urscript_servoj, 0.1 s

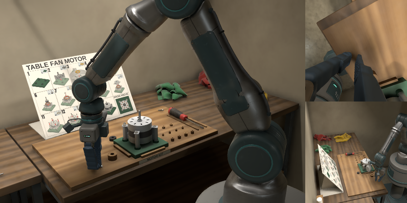R joints -32 23 116 0 41 161, 433 253 34, 1 1 -100, 77 -63 0, 14. Torso joints 52. Base. Camera -441 611 579, 78 -51 -35, -56 -83 -2
servoj([-0.5610, 0.3951, 2.0230, -0.0006, 0.7088, 2.8184])
rq_move(216)
set_torso([0.052])
set_base([0.000, 0.000, 0.0000])

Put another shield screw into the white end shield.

servoj([-0.5572, 0.3877, 2.0436, -0.0035, 0.7034, 2.8123])
set_base([0.000, 0.000, 0.0001])
